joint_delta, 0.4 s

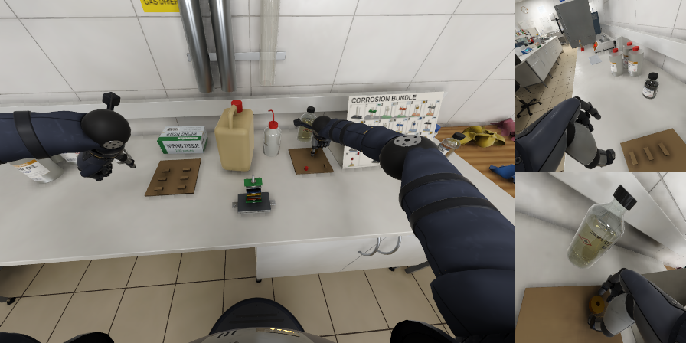R joints 86 20 -117 40 -106 50 -111, 766 -299 23, 0 0 -100, 84 -55 0, 25, tips 15 19 125, 15 75 125, 6 43 75, -10 40 66, -22 39 59. L joints 129 59 -134 119 -112 99 -19, 497 400 201, 39 7 -92, 17 -98 0, 39, tips 15 -9 124, 15 -84 125, 7 -44 74, -10 -40 66, -21 -39 60. Torso joints 680. Base. Camera 130 -2 561, 68 -2 -73, -3 -100 0

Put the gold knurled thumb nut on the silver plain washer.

R500500500500500500500491t500506500i500495501m500500500r500500500l500500500 L500500500500500500500499t499500500i500500501m500500500r500500501l500500500 B500500500
